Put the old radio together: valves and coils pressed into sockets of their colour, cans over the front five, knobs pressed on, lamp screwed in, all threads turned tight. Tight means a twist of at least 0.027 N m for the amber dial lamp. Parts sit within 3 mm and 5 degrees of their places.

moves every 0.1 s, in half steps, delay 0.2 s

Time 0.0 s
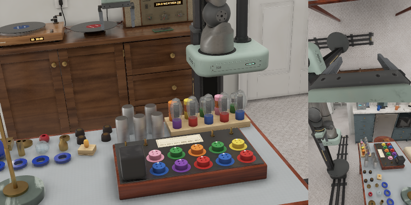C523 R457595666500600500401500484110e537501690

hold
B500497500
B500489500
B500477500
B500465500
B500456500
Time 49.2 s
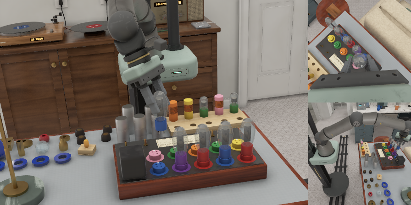C523 R497614498536591479449500414042e471546602

R498560496
R500538500
R500520500
R500508500
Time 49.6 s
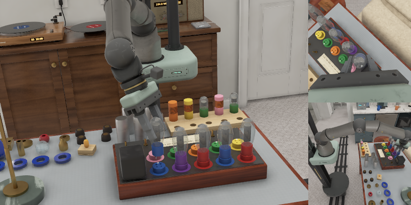C523 R495629495536591478449500414042e469557596

hold
hold
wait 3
R500504500
R502510500
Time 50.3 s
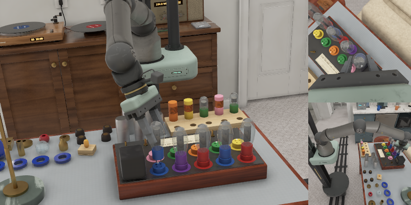C523 R495631495536591478449500414042e469558596

R502516500502500500500
R500518500
R500522500
R500528500
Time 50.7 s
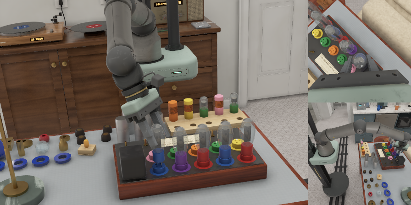C523 R496634495536591479449501414042e469559596

R500538500
R500548500
R500546502
R500534502502500502500
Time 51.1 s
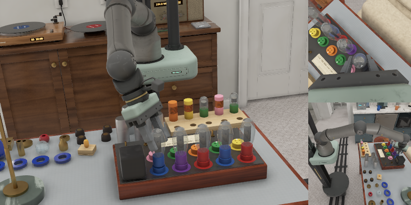C523 R496637495537590478448500414042e469561595

R500516502
R500498500
R502494500
hold
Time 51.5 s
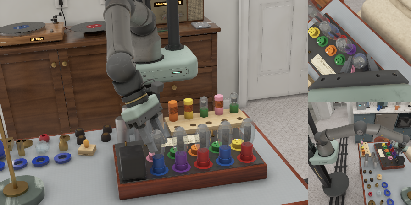C523 R495638495536590478448500414042e469561595

hold
R500494502500500500511
hold
hold
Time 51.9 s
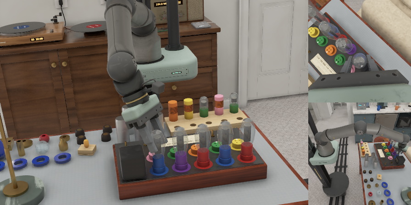C523 R495638495536591478448500414042e469561595

hold
hold
hold
hold
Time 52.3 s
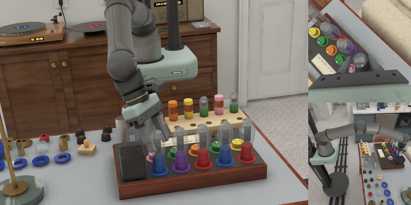C523 R496637495536591478448500414053e469560595

R500472500
R502440504
R505418518
R505414536502500502497
R507430567506500506497
